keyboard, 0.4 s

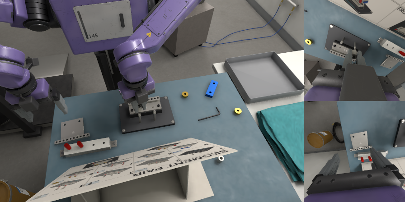R -336 496 314, 0 100 0, 97 0 26, 94. L -52 517 348, 0 100 0, -90 0 -44, 17. Base. Camera 1537, -2 81 58, 100 2 0

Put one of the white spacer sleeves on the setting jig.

L> a1 f6 x17
